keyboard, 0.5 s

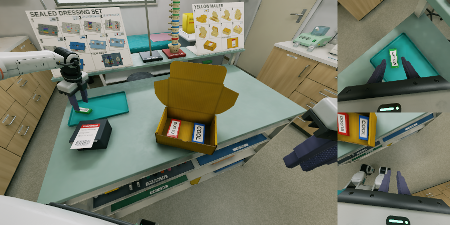R 298 284 116, 0 100 0, 98 0 -21, 22. L -459 435 485, -30 95 5, 18 0 98, 56. Base. Camera 496, 0 72 70, 100 0 0

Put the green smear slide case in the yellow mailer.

L> a12 f35 w3
